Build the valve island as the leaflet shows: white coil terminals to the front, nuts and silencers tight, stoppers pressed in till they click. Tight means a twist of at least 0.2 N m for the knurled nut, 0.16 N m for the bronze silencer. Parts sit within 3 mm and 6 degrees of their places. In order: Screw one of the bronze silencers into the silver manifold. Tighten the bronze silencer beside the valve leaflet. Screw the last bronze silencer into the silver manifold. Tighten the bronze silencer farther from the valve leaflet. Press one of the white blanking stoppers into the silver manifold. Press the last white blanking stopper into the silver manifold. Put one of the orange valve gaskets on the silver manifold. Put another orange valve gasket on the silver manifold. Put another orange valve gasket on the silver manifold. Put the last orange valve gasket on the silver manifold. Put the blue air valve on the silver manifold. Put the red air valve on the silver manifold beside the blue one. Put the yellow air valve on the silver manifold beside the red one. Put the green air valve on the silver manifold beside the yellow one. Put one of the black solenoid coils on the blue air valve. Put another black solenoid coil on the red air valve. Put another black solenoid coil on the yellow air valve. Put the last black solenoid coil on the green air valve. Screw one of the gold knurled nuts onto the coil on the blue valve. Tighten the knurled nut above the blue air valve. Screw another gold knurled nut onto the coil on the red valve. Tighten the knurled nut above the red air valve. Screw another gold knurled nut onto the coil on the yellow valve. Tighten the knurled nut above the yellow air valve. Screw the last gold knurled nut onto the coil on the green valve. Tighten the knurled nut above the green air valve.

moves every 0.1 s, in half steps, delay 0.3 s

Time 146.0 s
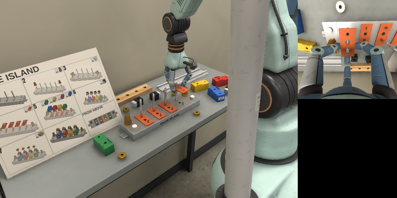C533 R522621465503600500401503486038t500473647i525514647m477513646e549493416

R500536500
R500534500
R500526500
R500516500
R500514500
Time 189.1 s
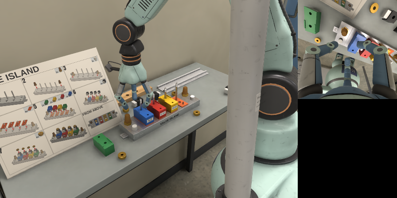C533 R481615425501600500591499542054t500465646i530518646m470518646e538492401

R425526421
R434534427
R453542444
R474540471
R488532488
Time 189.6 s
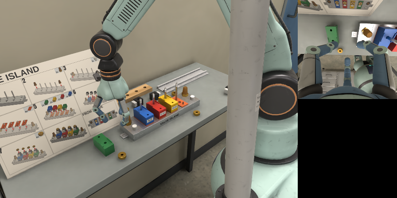C533 R464620407500600500598500519054t500465646i530518646m470518646e524498397

R498516499
R502506501
hold
R500500500
hold
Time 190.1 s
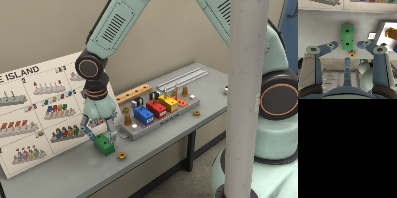C533 R459628401500600500598500519054t500465646i530518646m470518646e518502396

hold
R501512498
R500526496
R499532497
R500534500
R502526501
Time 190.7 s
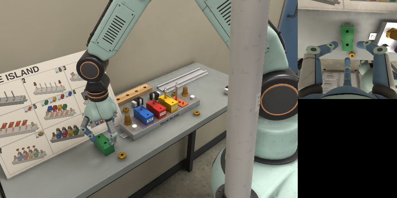C533 R459631401500600500598500519054t500465646i530518646m470518646e516503396

R500518500
R500508500
hold
hold
Rt500504500i496498500m503498500
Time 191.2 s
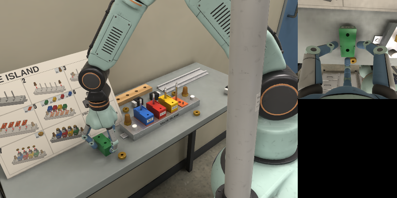C533 R459637401500600500598500520054t500465646i530518646m470518646e513506397

hold
Rt500504500i497498500m503498500
Rt500504500i497498500m503498500
Rt500504500i497498500m503498500
Rt500504500i497498500m503498500
Rt500504500i497498500m503498500
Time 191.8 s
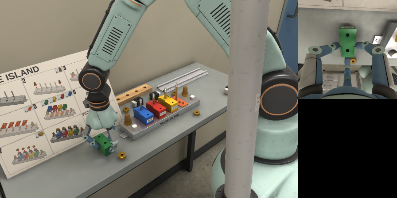C533 R459637401500600500598500520045t500470646i527516646m473516646e513506397

Rt500499500i501500500m503498500
Rm503498501
Rt500502499i499499499m499500500
Rt500507498i493496498m505497498
Rt500511497i488493496m510494495
Rt500512496i486491494m514492494
hold
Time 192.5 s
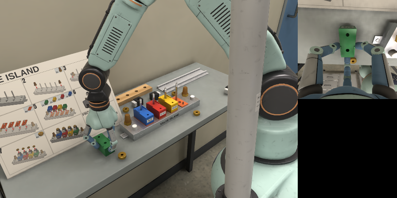C533 R459637401500600500598500520038t500473646i524515646m478513646e513506397

Rm512493495
R500498500i487491495
R500494500m511494495
R500486500
R500476500
R500470500
R501472498
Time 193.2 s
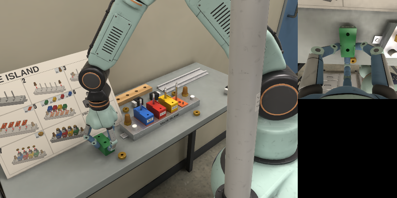C533 R459636401500600500598500520036t500474646i524515646m479512645e514505397

hold
R500494500
Rm509495496
hold
R500496500
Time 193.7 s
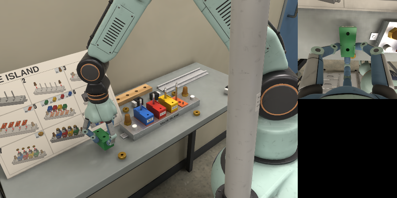C533 R459631400500600500598500520035t500474646i523515646m480512645e517503396

R500482500
R500464500
R502450501500492500500t500511496i487490494m509496497
R505444504500480500500
R513450515500450500500
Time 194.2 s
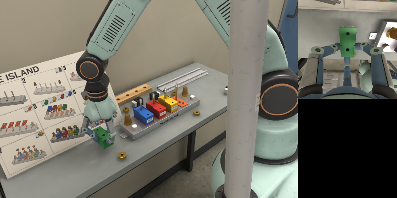C533 R459627400500600500598500520035t500474646i523515646m479512645e519501396

R525460527498422499500
R536468538498406499500
R542476545498400499500
R543480545498396499500
R545482546498394499500
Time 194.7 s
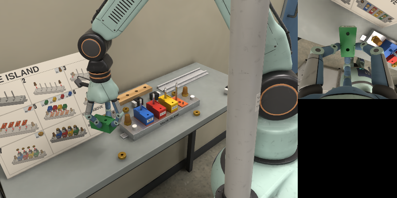C533 R465615406500600499573501568035t500474646i523515646m480512645e530495397

R545486546497396501500i488489494
R544486548497394501500
R544486548497396501500
R545486546497396501500
R545486546497396501500
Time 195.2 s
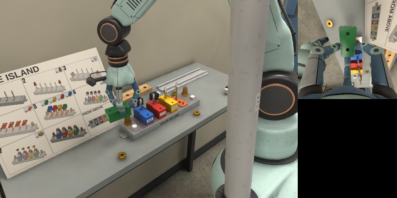C533 R477610419502600497483503598035t500474646i524514646m480512645e539491399

R545486546497394501500
R544486548497394503500
R545486546497398503500
R541486542497408501500m507496498
R539488541497422501500
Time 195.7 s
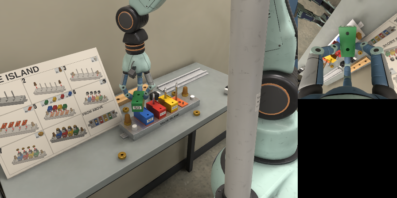C533 R490606432503600496408504539035t500474646i524514646m480512645e547489401

R549484552498452499500
R563480565
R575478579
R578480580
R574488576
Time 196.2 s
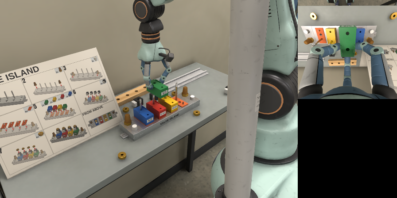C533 R503602446504600496401503483035t500474646i524514646m480512646e552487401

R562500567i487488493
R542520545
R522534520
R506532507
R502522501
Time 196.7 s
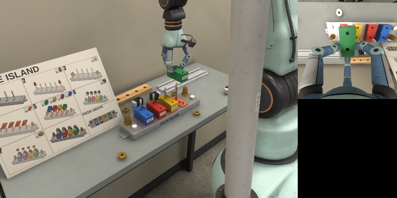C533 R521602464504600495401503483035t500474646i524514646m480512646e555488406

R500510500
hold
hold
hold
hold
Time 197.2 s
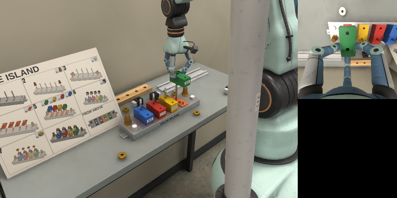C533 R522607465504600496401504484035t500474646i524514646m480512646e553489409

R499502502502502501500
R498504504
R498504504
R499506502
R500508500
R501510498
R501512498
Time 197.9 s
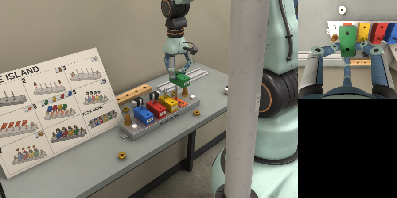C533 R522608466504600497401503485035t500474646i524514646m480512646e553490410

R500514500t500512495m506496497
R500514500
R500512500
R500510500
R500506500
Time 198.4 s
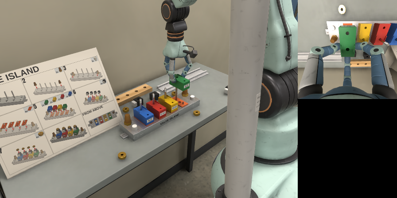C533 R522612466504600497401503485035t500474646i524514646m480512646e551491412

R500504500
hold
hold
hold
R500506500
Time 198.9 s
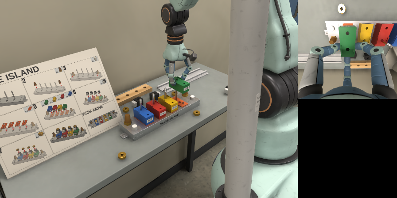C533 R522614466504600497401503485035t500474646i524514646m480512645e551491413

R500518500
R500530500
R500536500
R500536500
R501532498
R501526498
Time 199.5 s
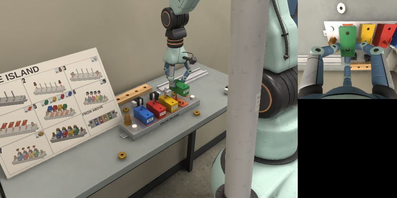C533 R522619466504600497401503485035t500474646i524514646m480512645e549493416

R500518500
R500514500
R500514500i488487493m505497498
R500512500
R500508500
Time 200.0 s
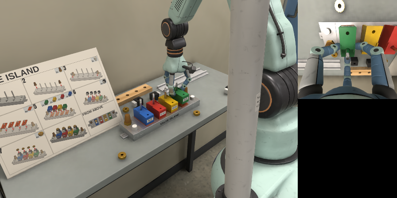C533 R522627466504600497401503485035t500474646i524514646m480512645e546496421

hold
hold
R500504500t500509496i490491495m504498498
Rt500503499i497497499m501499500
Rt500499500i501501500m499501500
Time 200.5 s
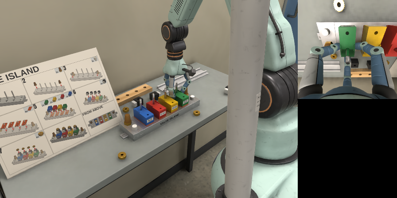C533 R522629466504600496401503484035t500474646i524513646m480512645e545497422

Rt500497500i503502500m497502500
Rt500497500i503502500m497502500
hold
hold
Ri503502500
Ri504502500
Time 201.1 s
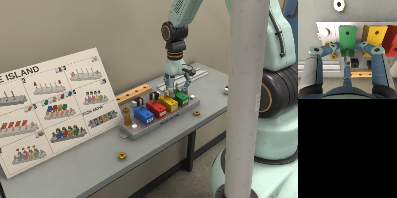C533 R522629466504600496401503484041t500470646i525514646m477513646e545497422

hold
Ri505502501
Ri505503501
hold
R499498497i505503501
R499486497
R498472499502496501500i504503501
R490466507501472503500i500500501m498501500
R478468514499444502500t500499500i497499500m497502500
R463480525499422502500m497502501
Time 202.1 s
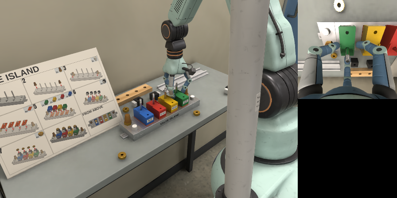C533 R522626466503600497401503483046t500470646i530517646m476514646e547496420

R451494533500408504500t500499500
R444504537499402506500
R444510537500404504500m499500500
R448518534503404503500
R455524528503410503500
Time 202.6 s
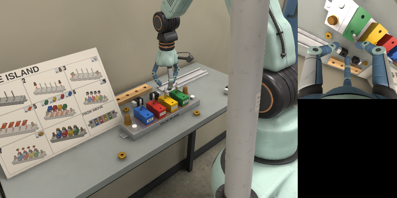C533 R511622473502600498439500421047t500469646i528516647m473516647e543498422

R469530521501426503500
R484530511501450503500
R494526504501472503500
R500520500
hold
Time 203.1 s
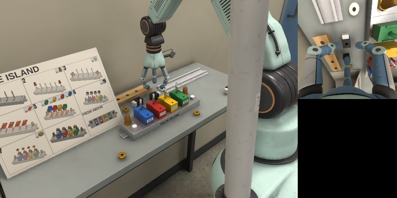C533 R500628480501600500509500400047t500468646i528516646m473515646e536505429

R500502500
hold
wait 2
R498514499
R499526497500498500500
R499532497
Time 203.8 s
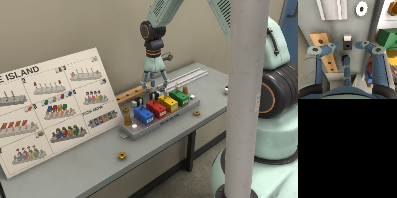C533 R500631480500600500513500401047t500468646i528516646m473515646e535506430

R500532500
R500526500
R500516500
R500508500
hold
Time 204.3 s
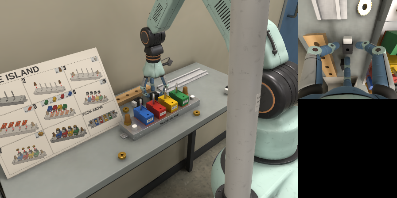C533 R500638479500600500514500401047t500468646i528516646m473515646e533510433

hold
Rt500505500i496497500m504498500
hold
Rt500505500i496498500m504498500
Rt500505500i496498500m504498500
Rt500504500i496498500m504498500
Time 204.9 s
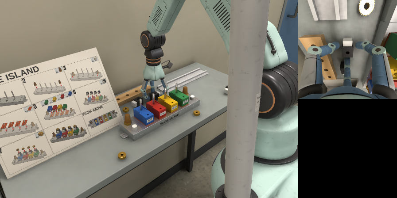C533 R500640479500600500514500401043t500471646i526515647m474515646e533510434

Rt500505500i496498500m504498500
Rt500500501i496497500m504498500
Rt500499500i501500500m504498500
Ri501500500m504498500
Rt500507498i493496497m505497498
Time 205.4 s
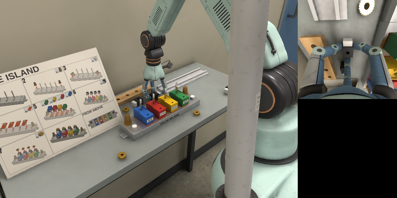C533 R500640479500600500514500401031t500477647i521513647m480512646e533510434

Rt500511496i487493495m509495495
Ri488493495
Rt500510496i488492494m510494495
Rm509495495
hold
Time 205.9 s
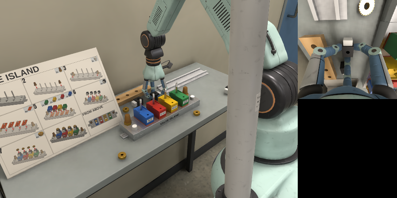C533 R500640479500600500514500401027t500479646i520513647m483510646e533510434

R500498500
R500490500
R500480500
R500472500
R500470500
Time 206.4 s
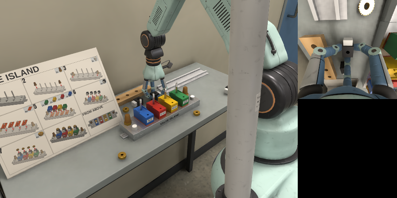C533 R500639479500600500514500401026t500479646i519513646m484509645e533510433

R500478500t500511496i487490494m510495496
Rt500512495i486489493m512494495
R500498500t500513494i484488491m514493493
hold
Rm513493493
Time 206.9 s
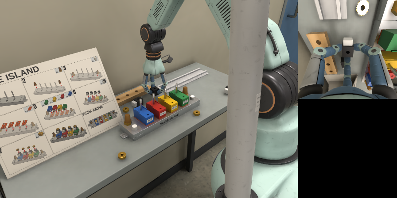C533 R500633479500600500514500401026t500479646i519512646m484510645e535507431

R500490500
R500474500500502500500
R497456488500520500500
R489442465498550499500
R481438439499574497500
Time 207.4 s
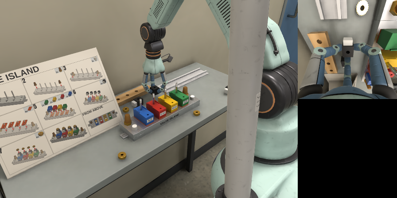C533 R500631479500600500513500401025t500479646i520512646m484510645e536506430

R475442417499588497500
R473444403497596497500
R471444398497598497500
R470452399498596495500
R472460400498592495500
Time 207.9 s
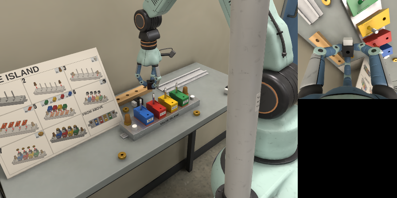C533 R495615461501600499446500416025t500479646i520512646m485510645e540495414

R477476418499578497500
R484498443499556497500
R490514467496536498500m512494494
R495518487498516499500
R499514497
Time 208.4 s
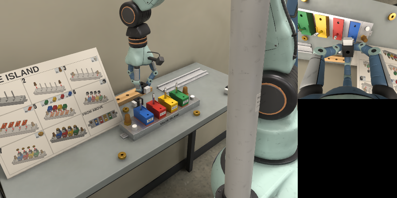C533 R488606438504600499403503476025t500479646i520512646m485509645e544490403

R500508500
R500502500
R500498500499500502500
hold
R500500500
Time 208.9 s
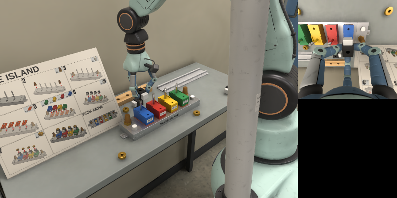C533 R488610437504600498401503483025t500479646i520512646m485510645e542491404

hold
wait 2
R500502500500502500500
R498506499
R498506499500502500500
R500506500
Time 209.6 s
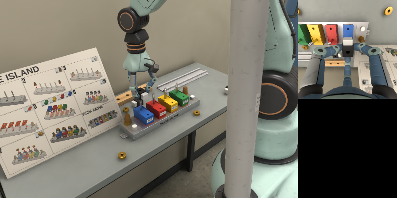C533 R488610437503600497401503484025t500479646i520512646m485510645e543491404

R500508500
R500512500t500513494i484487491m511494495
R500514500
R500514500
R500514500
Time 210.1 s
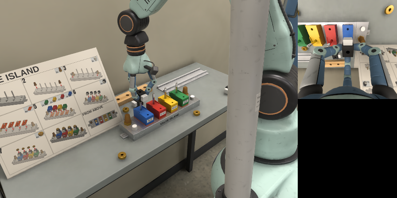C533 R487612436503600497401503485025t500479646i520512646m485510645e541492405

R500514500
R500510500
R500508500
hold
hold
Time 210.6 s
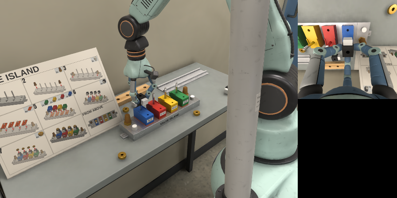C533 R487616436503600497401503485025t500479646i520512646m485510645e539493406

hold
R500506500
R500514500
R500518500
R500518500
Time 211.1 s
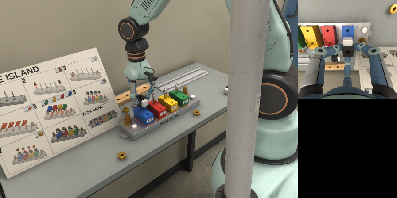C533 R487617436503600497401503485025t500479646i520512646m485510645e538493406

R500516500
R500514500
R500512500
R500510500
hold
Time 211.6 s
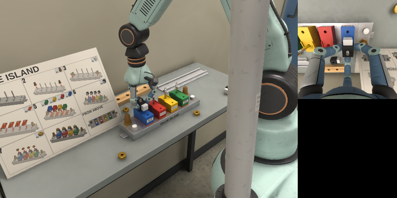C533 R487622436503600497401503485025t500479646i520512646m485510645e536495408

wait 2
Rt500507497i491493496m505497498
Rt500500501i499500500m501500500
Rt500498500i502501500m498501500
Rt500496500i503502500m497502500
Rt500497499
hold
Rt500499500i500499500m497502500
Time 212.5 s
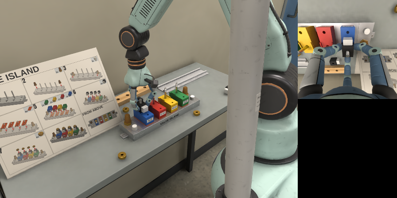C533 R487623437503600497401503485030t500476647i522514647m483511646e535495408

Ri500499500m496501501
Rm497501501
Rt500499500m498501501
hold
hold
R500484500m499500500
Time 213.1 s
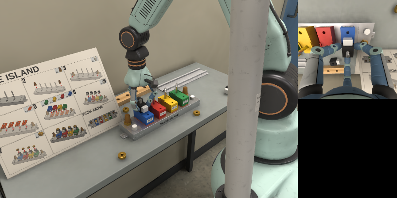C533 R487623436503600497401503485036t500474646i523514647m478513647e535495409

R501466503500504500500
R500460511500520500500
R497466523503542499500t500496500i504502500m496502500
R492484549503564499500
R490504572503580499500
R490520587504592500500
